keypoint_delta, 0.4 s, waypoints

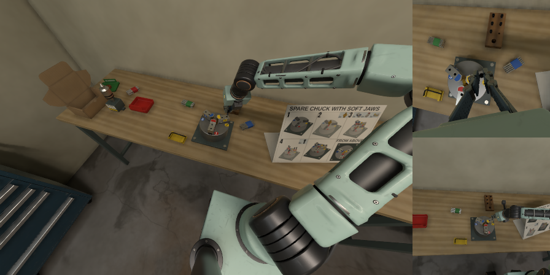R 112 499 497, -4 91 42, 99 0 10, 12. Base. Camera 1516, 0 84 55, 100 0 0

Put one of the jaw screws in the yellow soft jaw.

R500504501512499501488499499 B500500500
